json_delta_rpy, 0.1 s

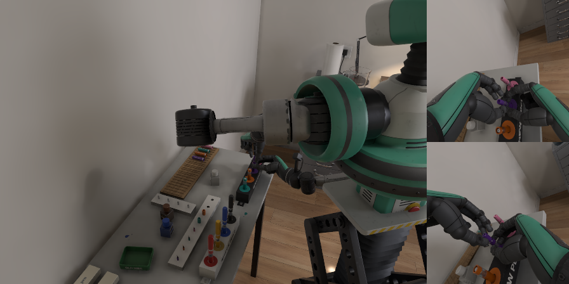R 419 196 74, 45 87 -21, 89 -46 1, 7, tips 14 34 124, 24 56 125, 6 57 125, -10 43 56, -22 42 51. L 419 199 112, -1 -1 -100, -100 2 1, 20, tips 15 -30 124, 24 -64 125, 6 -65 125, -10 -41 65, -21 -39 59. Base. Camera -552 608 840, 82 -20 -54, -24 -97 0

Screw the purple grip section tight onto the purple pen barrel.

{"right": {"grip": 0.00}, "left": {"position": {"x": 0.2, "y": -0.4, "z": -0.2}, "rotation": {"roll": 0.0, "pitch": 0.0, "yaw": 12.0}}}
